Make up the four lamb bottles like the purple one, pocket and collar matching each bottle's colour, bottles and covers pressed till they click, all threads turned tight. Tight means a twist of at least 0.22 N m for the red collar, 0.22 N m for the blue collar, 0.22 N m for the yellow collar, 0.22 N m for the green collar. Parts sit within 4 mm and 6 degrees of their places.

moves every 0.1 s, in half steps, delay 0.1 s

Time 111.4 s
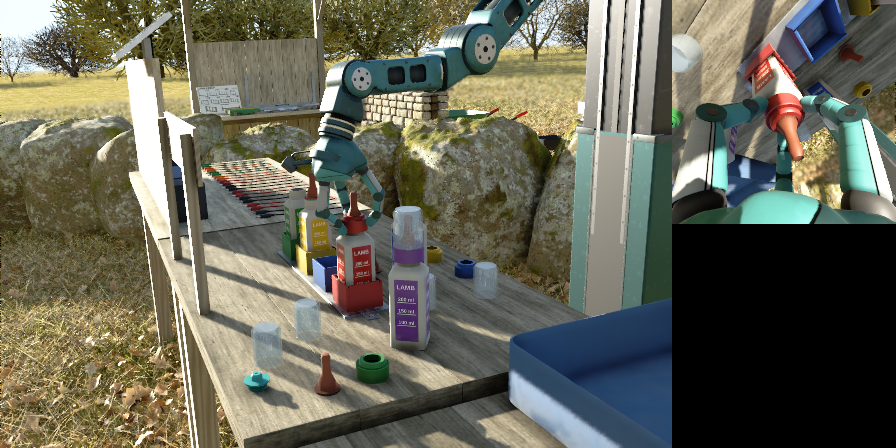C515 R504570522520596517573474563042t500470651i525515651m475514651e561500557

R500498500502504501500t500499500i501500500m499500500
R500498500502498501500t500499500
R501498498500468500500t500499500i501500500m499501500
R503500499500434500500t500499500i501500500m498501500
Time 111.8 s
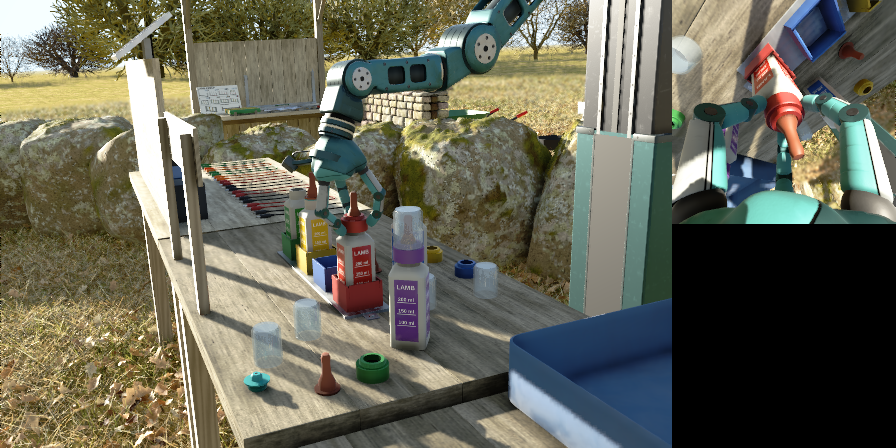C515 R504570522521596517574473562046t500468651i528516652m474515651e561500556

R502500501499406502500t500498500i501501500m497502500
R502498501499392502500t500498500i501500499
R502500501500386500500
R500500500500384500500t500500499
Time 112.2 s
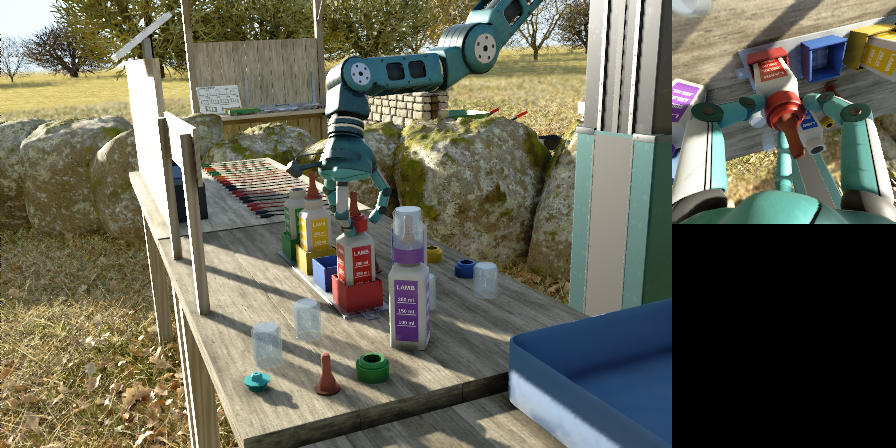C515 R504570522506596526521474594051t500466651i530517652m471516651e561500557

R500498500498386499500
R502498501498386499500t500501500
R503500503500384500500t500499501i501501501m498501501
R503500503500392500500t500498501i502501501
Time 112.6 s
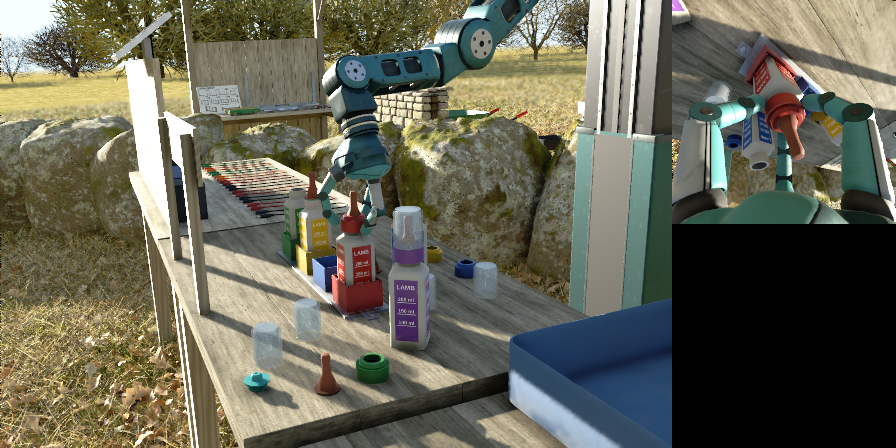C515 R504570522484597521441474576051t500466651i530517651m471517651e559497556

R502500501501434498500m498501501
R500500500501478498500t500498501m498501500
Ri501501500
hold
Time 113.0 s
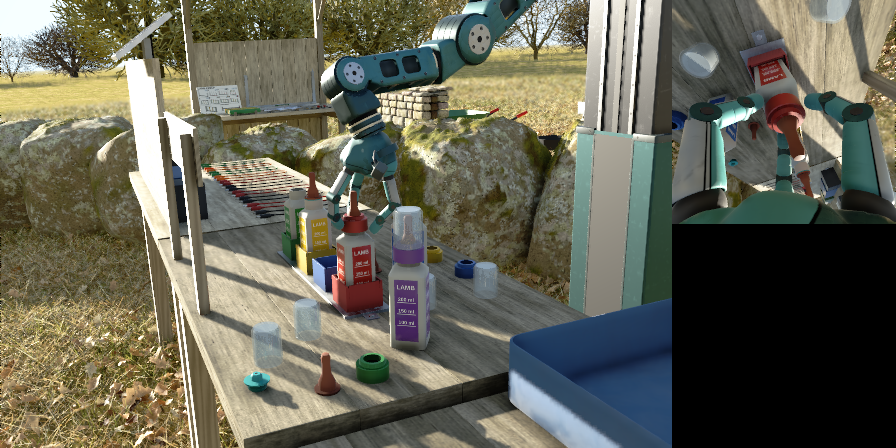C515 R504570522476597510411474537055t500464652i531518652m469518652e558495555

Rt500502500i498499500m502499500
R500500500500498500500t500508500i493496500m507496500
R500500500500496500500t500503500i497498500m503498500
R500498500500496500500t500511496i486492495m514492495
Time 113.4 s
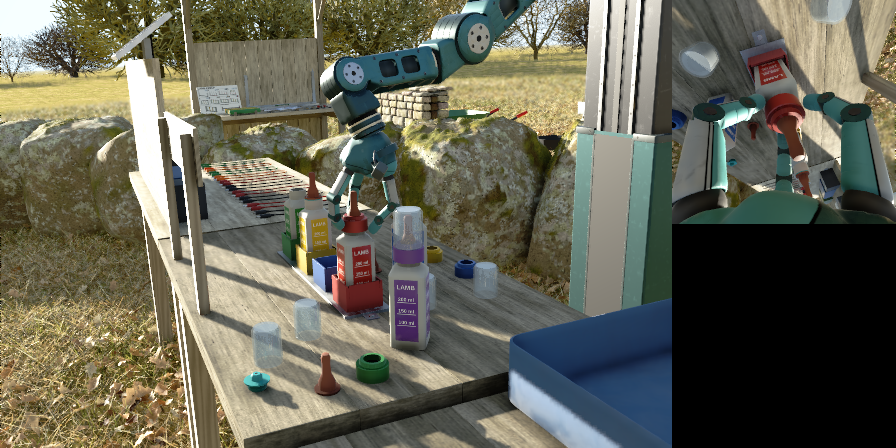C515 R504570522477597510410474536048t500468652i528516652m472516652e558495555

R500498500500502500500t500503500i500500501m499500500
R499500497500532500500t500501500i498499500m501499500
R499500497499566502500t500511497i485491494m515491495
R498500499501592503500t500522491i472484485m529484485
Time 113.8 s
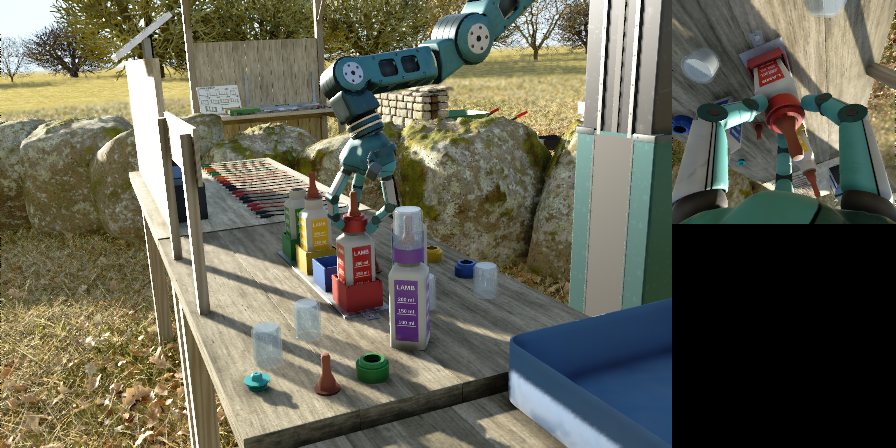C515 R504570522478597514417474550046t500469652i527515652m472516652e558495555

R496500498500608500500t500526487i467481479m534480479
R496500498500614500500t500525488i467481480m532481480
R497498501500616500500
R497498503501618503500m533481480
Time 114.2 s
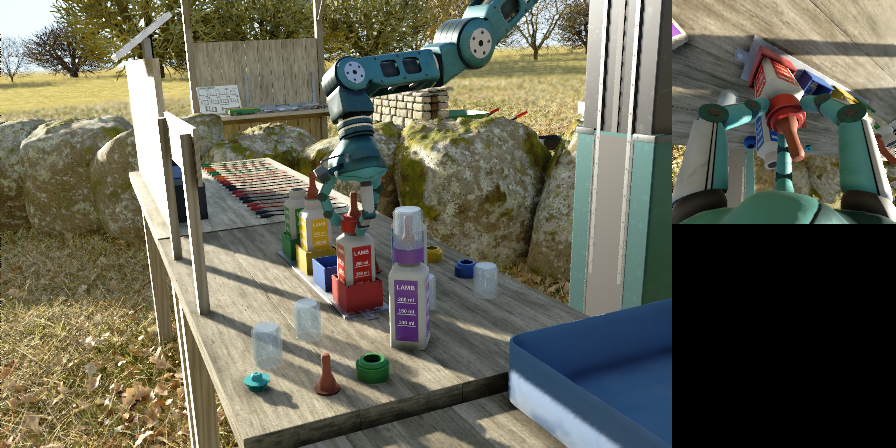C515 R504570522495597526477474594041t500472651i526515651m474515652e559497556

R498498504501620503500i467482481
R498498504501622503500
R499498506502614501500
R500498504502572501500
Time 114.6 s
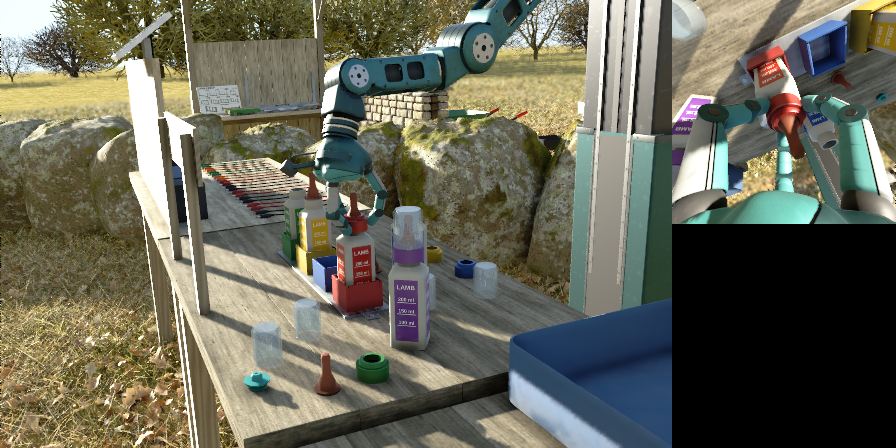C515 R503570521516597520556474579041t500473650i527516652m475514652e560499557

R503498503504530502500t500522491i466481480m532482480
hold
Rt500521491i466481480m533483480
Rt500516493i473485486m526486486
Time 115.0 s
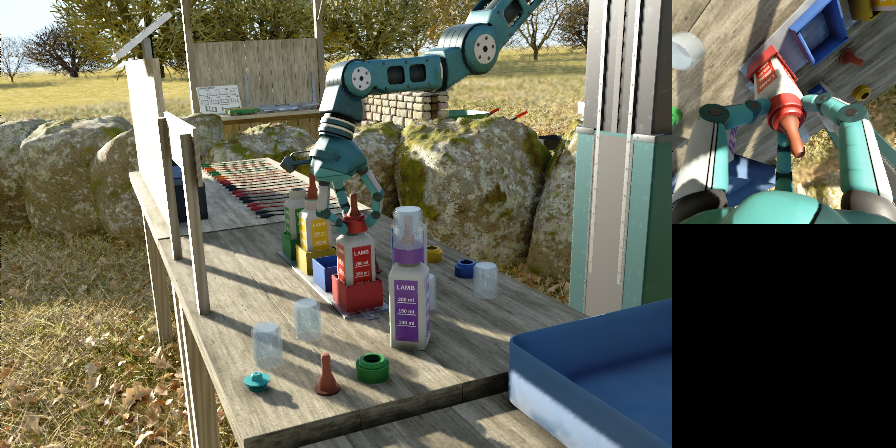C515 R503570521519597517571475566041t500474651i527515652m475515652e561500556

R505498504503506499500t500506498i490495497m509495497
R505496504t500499500i501500500m499500500
Rt500499500
R503492503t500499500i501501500m499501500
R503478503t500499500i501500500m498501500
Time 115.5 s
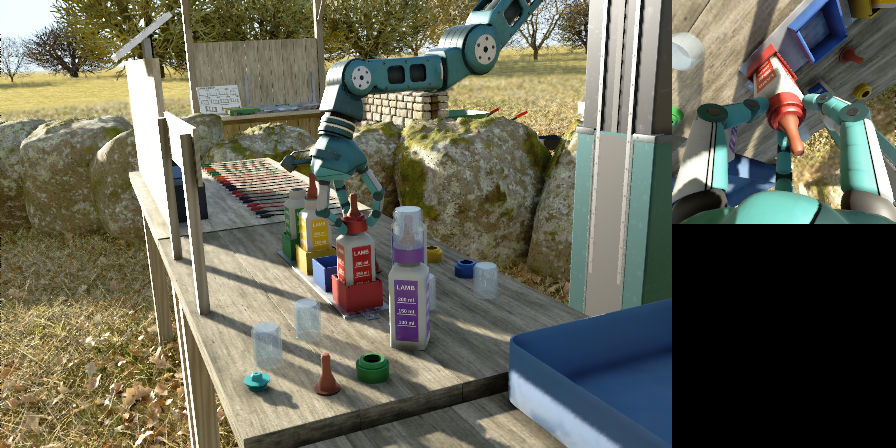C515 R503570521520597517572474565045t500471651i529517653m474515652e561500557

R501462503502500501500t500496500i504502500m494503500
R498438499499490502500t500492500i505503500m493504500
R497414497497480503500t500491501
R502406501494476504500t500495501
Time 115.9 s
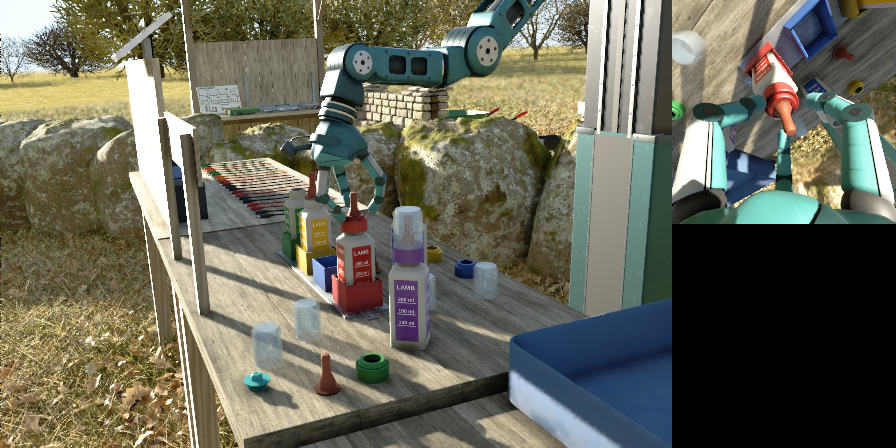C515 R503561522518597518571475566055t500466651i532519653m469518652e562501557

R511414509493478506500
R530440526492488508500
R547470542490502507500
R562506558490514507500
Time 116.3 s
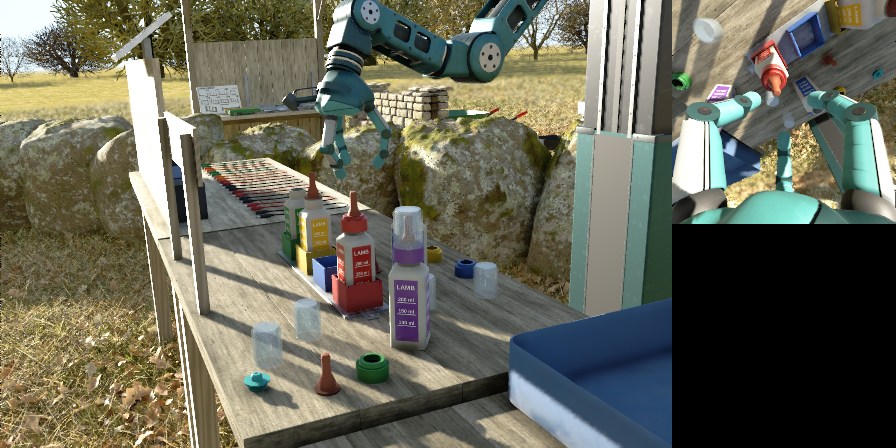C515 R506543524511598514561482577062t500461652i534520653m466519652e565505560

R570530565490522507500
R568550565493522506500
R562560558493516506500
R553568549492510508500
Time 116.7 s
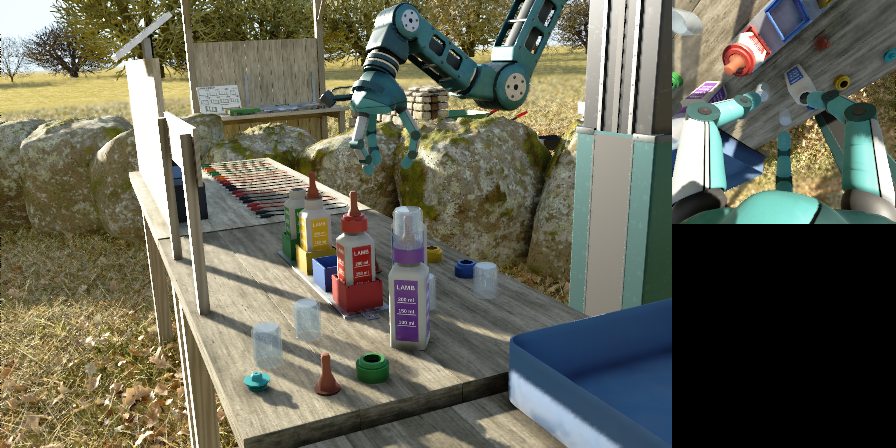C515 R520549537506600506572492569062t500461652i534520653m466519652e582520572

R545572542494504508500
R529560528498500505500
R516542514497498503500
R507524505
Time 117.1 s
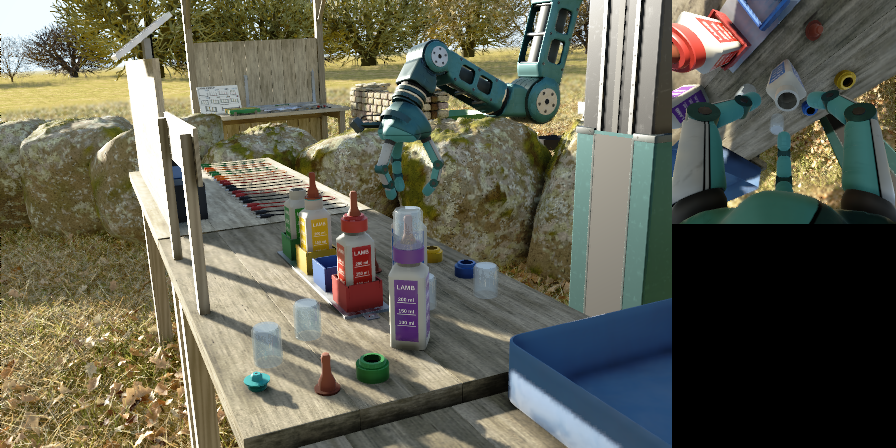C515 R530563546501600501575499566062t500461652i534520653m466519652e599527582

hold
hold
hold
R500508500t500503500i497498500m502499500
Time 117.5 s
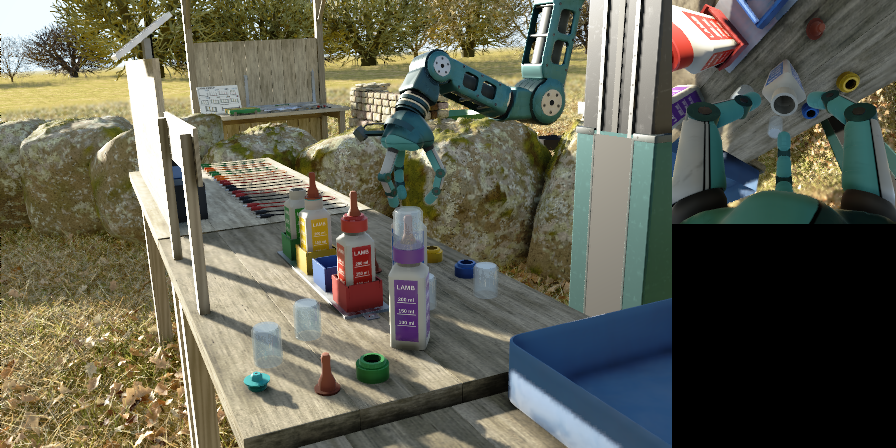C515 R531566546500600500575500567062t500461652i534520653m466519652e602528583

R499518502t500505500i495497500m504498500
R499526502t500505500
R500526500t500505500i495497500m504498500
R501522498t500505500i495497500m504498500
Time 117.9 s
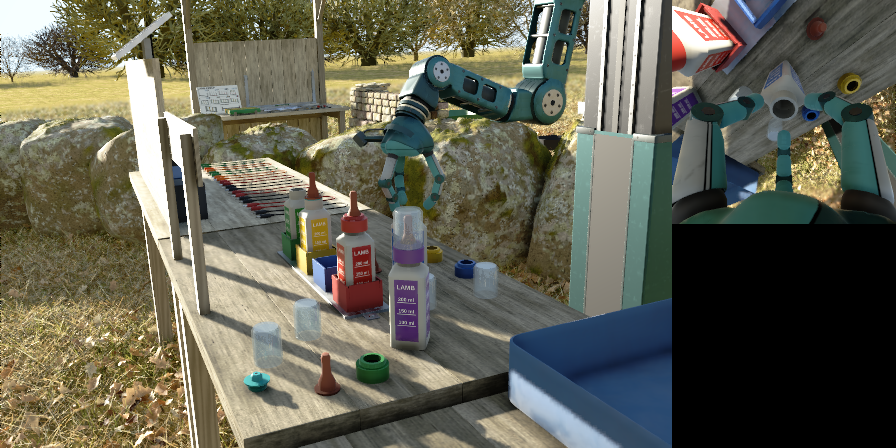C515 R530569546500600500575500567054t500465652i530518653m469518652e602528583

R500518500t500505500i495497500m504498500
R500512500t500505500i495497500m504498500
R500506500t500505500i495497500m504498500
R500504500t500505500i495497500m504498500
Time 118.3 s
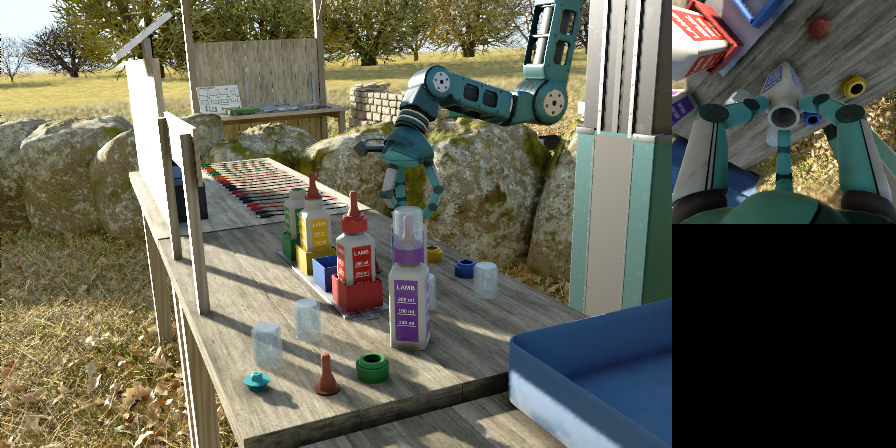C515 R530573546500600500575500567042t500471652i525514653m473515652e603528584

R500502500t500505500i495497500m504498500
Rt500499500i499500500m504498500
Rt500499500m504498500
Rt500509497i489493495m509495496
R500498500t500525489i471483482m526485484
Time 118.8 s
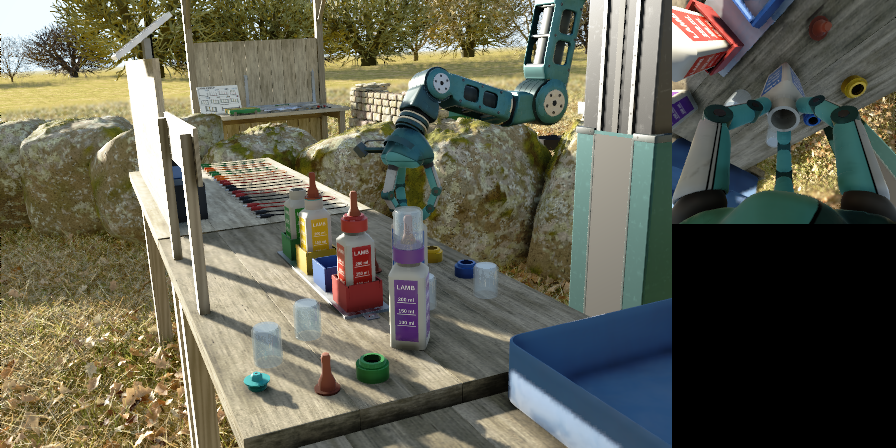C515 R530574546500600500575500567035t500474653i522513653m478513653e603528584

R500484500t500531483i463478472m535480474
R495466502500498500500i464479473m534480475
R479444504500496500500m533481476
R462430507t500530482i463479471m535480474
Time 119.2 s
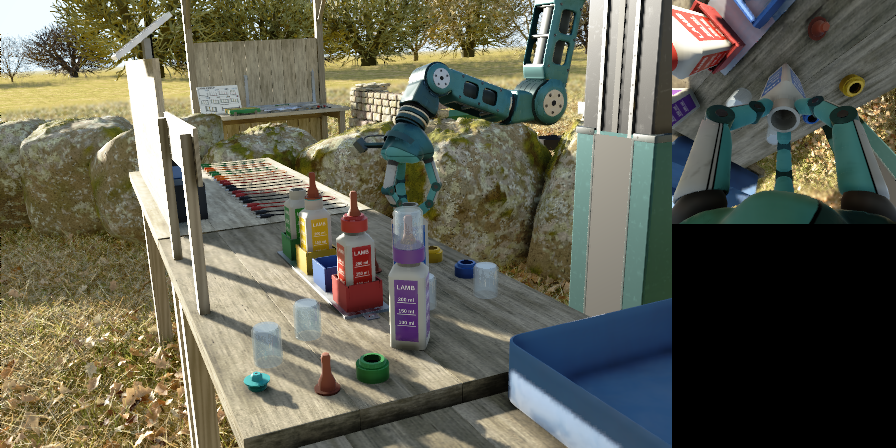C515 R530570547500600500574500567030t500477652i520511652m480512651e602528583

R441432511503496499500t500534479i459477466m539478469
R424442510t500537476i456475461m542476464
R413458505t500538474i455474458m543475461
R408474501
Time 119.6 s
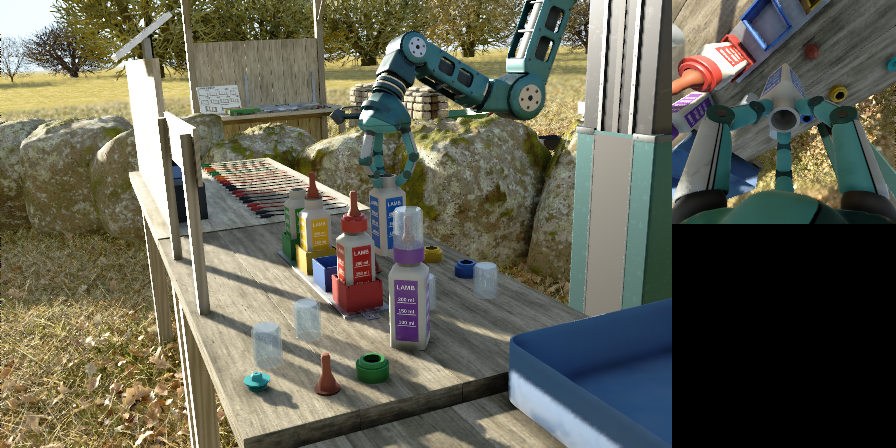C515 R518556548500600501572499569029t500477652i520511652m480512651e588524580

R409490498
R417504494499500502500
R443518497499498502500
R469524497
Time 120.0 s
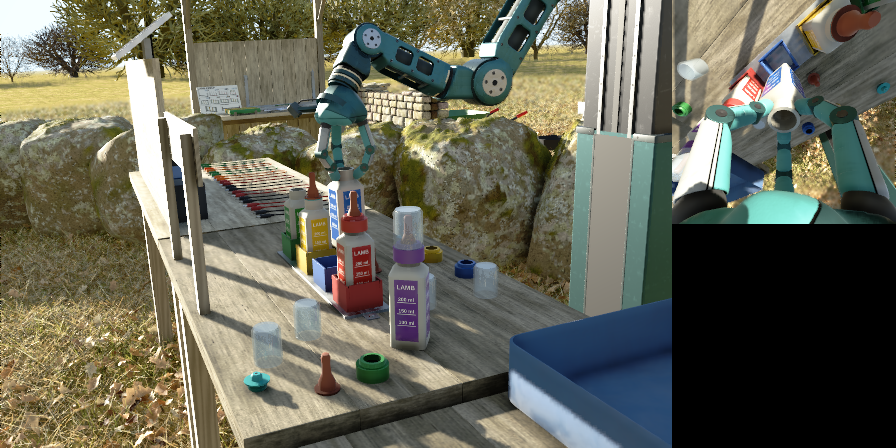C515 R498553548501600501572499569029t500477651i520511652m480512651e571515577

R488518497
R498506499t500536477i456476462m542477465
Rt500531482i461479470m537480473
Rt500528485i464481474m533482477
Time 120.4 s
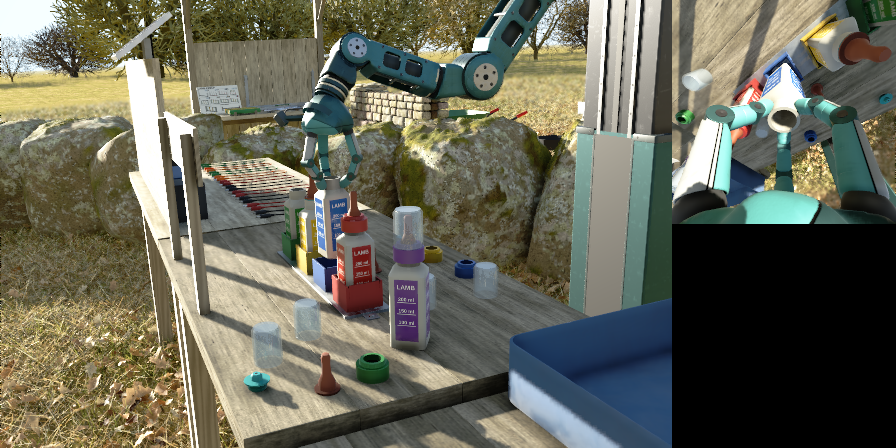C515 R494557548501600501572499570029t500477652i520511652m480512651e568513576

Ri464481474m533482477
R500500500500502500500i464481474m534482477
R500502500499506502500t500528484i464481474m534482477
R500502500499506502500i464481474m534482477
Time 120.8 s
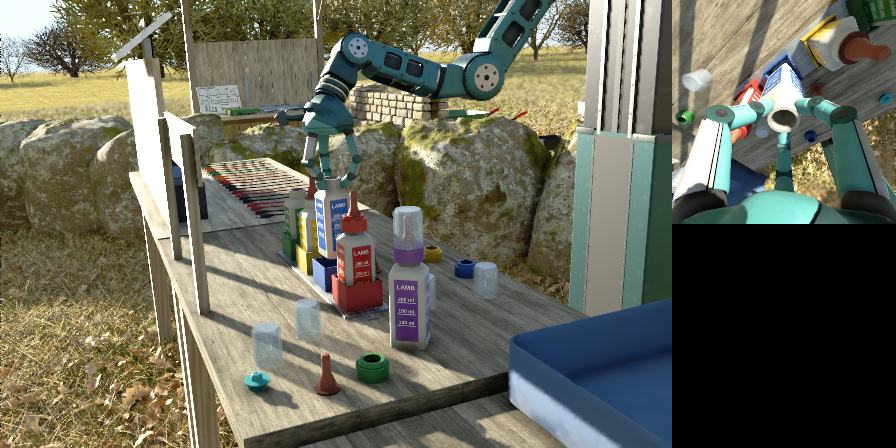C515 R494557548500600501572499569029t500477652i520511652m480512651e569513576

R500502500499506502500i464481474m534482477
R500508500i464481474m534482477
R500518500i464481474m534482477
R500526500i464481474m534482477
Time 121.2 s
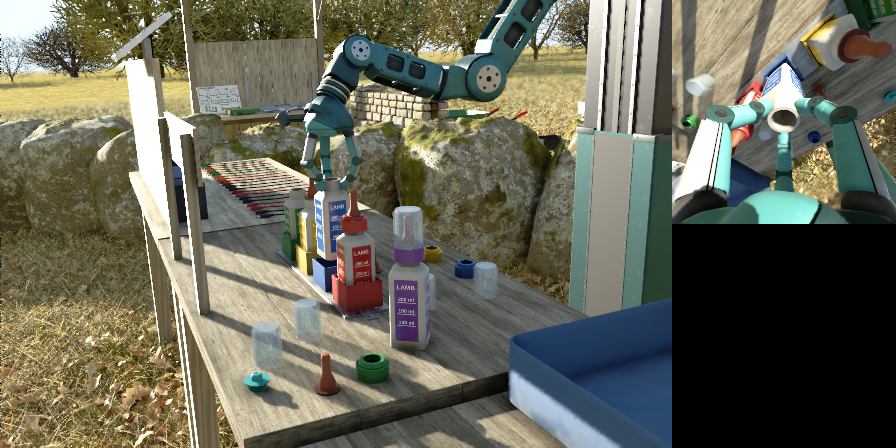C515 R494558548499600500575501566029t500477652i520511652m480512651e570514577

R500532500i464481474m534482477
R500538500i464481474m534482477
R502542501i463481474m534482477
R502540501i463481474m534482477
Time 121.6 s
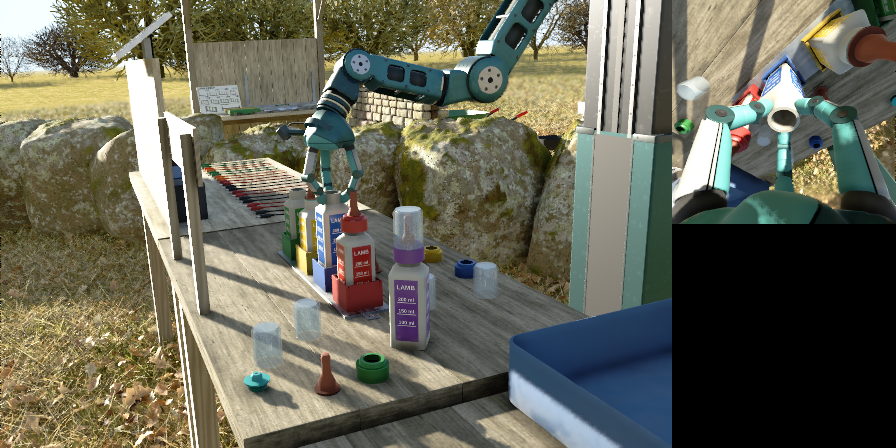C515 R494565548499600500575500566029t500477652i520511652m480512651e571515577

R500536500i463481474m534482477
R500532500i463482474m534482477
R500526500i463482474m534482477
R502530501t500530482i462481471m535481475
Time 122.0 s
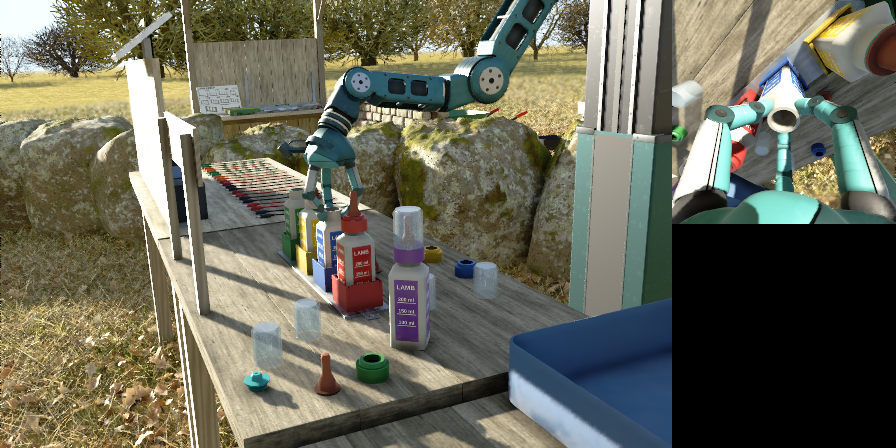C515 R494572548499600500575501566029t500477652i520511652m480512651e571515577

R502534501t500534479i459476466m538478470
R502536501t500537476i456475461m541476465
R502536501t500538474i455474458m542475463
R502526501
